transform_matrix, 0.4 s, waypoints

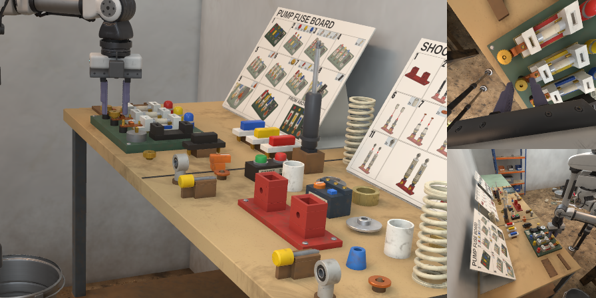R 564 -92 825, 0 0 -100, 65 -76 0, 33. Base. Camera -728 -1085 1208, 84 46 -28, 50 -87 6
matrix: 0.757 0.654 -0.003 0.564 0.654 -0.757 0.000 -0.092 -0.003 -0.002 -1.000 0.825; gripper: 0.033
base: 0.000 0.000 0.000

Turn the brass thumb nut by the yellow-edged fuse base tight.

matrix: -0.122 0.993 -0.004 0.564 0.993 0.122 -0.001 -0.093 -0.001 -0.005 -1.000 0.825
